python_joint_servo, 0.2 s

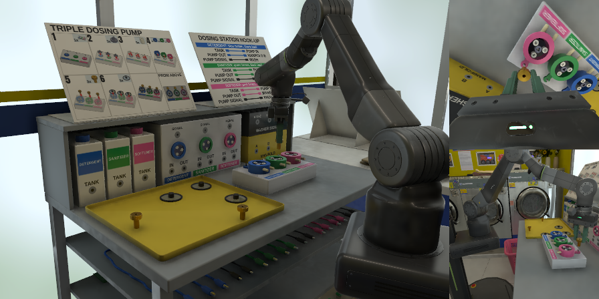R joints 44 54 56 0 70 -64, 475 -496 127, 0 0 -100, -34 94 0, 27. Torso joints 468. Base. Camera 93 826 418, 40 -88 -24, -91 -42 1
arm.servo_j([0.773, 0.945, 0.972, 0.002, 1.223, -1.118])
arm.gripper.move(0.027)
torso.move(0.468)
base.move(0.000, 0.000, 0.000)

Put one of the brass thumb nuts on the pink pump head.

arm.servo_j([0.773, 0.959, 0.988, 0.001, 1.191, -1.118])
arm.gripper.move(0.014)
